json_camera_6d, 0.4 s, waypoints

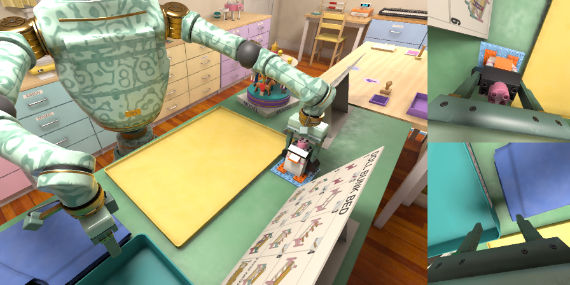R -238 213 516, 2 78 63, -68 -45 58, 74. L 290 29 772, 1 78 62, -72 -42 55, 80. Base. Camera 598, -1 -78 -62
{"right": {"position": [-0.238, 0.213, 0.516], "rotation": [-0.735, 0.439, -0.517, -0.678, -0.452, 0.580], "gripper": 0.074}, "left": {"position": [0.290, 0.029, 0.772], "rotation": [-0.691, 0.452, -0.564, -0.723, -0.425, 0.545], "gripper": 0.080}, "base": [0.000, 0.000, 0.000]}

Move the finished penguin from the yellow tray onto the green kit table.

{"right": {"position": [-0.238, 0.213, 0.516], "rotation": [-0.735, 0.439, -0.517, -0.678, -0.452, 0.580], "gripper": 0.074}, "left": {"position": [0.284, -0.056, 0.717], "rotation": [-0.690, 0.451, -0.566, -0.724, -0.424, 0.545], "gripper": 0.080}, "base": [0.000, 0.000, 0.000]}
